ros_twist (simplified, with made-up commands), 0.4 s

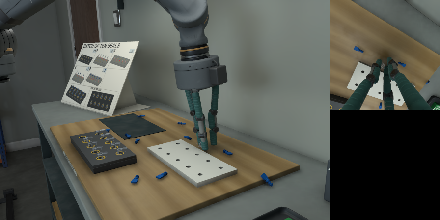R 616 -277 31, 11 -4 -99, 94 -33 12, 20. Base. Camera 223 -794 278, 47 85 -25, 87 -49 -4

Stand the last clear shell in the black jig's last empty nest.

twist: {linear: {x: 0.013, y: 0.003, z: 0.026}, angular: {x: 0.01, y: 0.02, z: 0.34}}
gripper: {position: 0.018}
cmd_vel: {linear: {x: 0.000, y: 0.000}, angular: {z: 0.000}}
